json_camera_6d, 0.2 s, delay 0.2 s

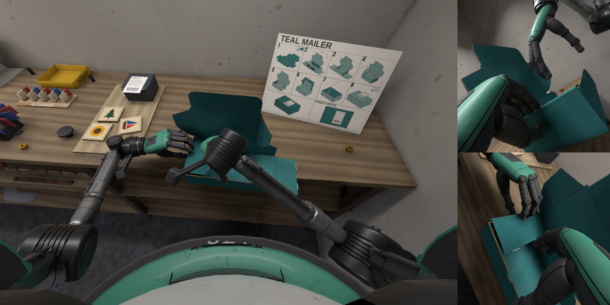R -33 40 527, 16 56 82, -43 -71 56, 89, tips 15 -5 124, 21 98 125, 4 99 125, -13 100 122, -27 98 105. L -139 1 621, 80 28 53, -59 49 64, 22, tips 15 -28 124, 20 -65 126, 4 -66 126, -13 -66 122, -27 -67 110. Base. Head -1 55. Camera 1438, 0 -57 -82
{"right": {"position": [-0.033, 0.040, 0.527], "rotation": [-0.891, 0.437, -0.125, -0.426, -0.707, 0.565], "gripper": 0.089, "thumb": [0.015, -0.005, 0.124], "index": [0.021, 0.098, 0.125], "middle": [0.004, 0.099, 0.125], "ring": [-0.013, 0.100, 0.122], "little": [-0.027, 0.098, 0.105]}, "left": {"position": [-0.139, 0.001, 0.621], "rotation": [0.075, 0.826, -0.558, -0.593, 0.487, 0.641], "gripper": 0.022, "thumb": [0.015, -0.028, 0.124], "index": [0.020, -0.065, 0.126], "middle": [0.004, -0.066, 0.126], "ring": [-0.013, -0.066, 0.122], "little": [-0.027, -0.067, 0.110]}, "base": [0.000, 0.000, 0.000], "head": [-0.020, 0.955]}

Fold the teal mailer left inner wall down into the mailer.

{"right": {"position": [-0.008, 0.043, 0.548], "rotation": [-0.960, 0.278, -0.024, -0.218, -0.692, 0.688], "gripper": 0.089, "thumb": [0.015, -0.005, 0.124], "index": [0.021, 0.099, 0.125], "middle": [0.004, 0.099, 0.125], "ring": [-0.013, 0.099, 0.121], "little": [-0.027, 0.099, 0.106]}, "left": {"position": [-0.141, 0.004, 0.627], "rotation": [0.081, 0.819, -0.568, -0.604, 0.494, 0.626], "gripper": 0.007, "thumb": [0.015, -0.028, 0.124], "index": [0.021, -0.062, 0.125], "middle": [0.004, -0.050, 0.119], "ring": [-0.013, -0.065, 0.122], "little": [-0.027, -0.068, 0.110]}, "base": [0.000, 0.000, 0.000], "head": [-0.020, 0.955]}
